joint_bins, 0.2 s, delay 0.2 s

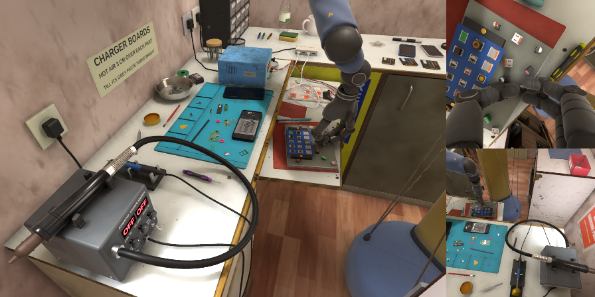R joints 73 57 -123 129 -60 -39 -24, 397 -339 780, 2 -8 -100, -100 0 -2, 4, tips 0 -14 159, 15 13 160, -15 13 160. Torso joints 852. Base. Camera 943 228 1382, -21 -72 -66, -95 31 -4

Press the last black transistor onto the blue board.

128 128 128 128 128 128 128 0 128 126 127 128 130 127 128 131 127 128 128 128 128
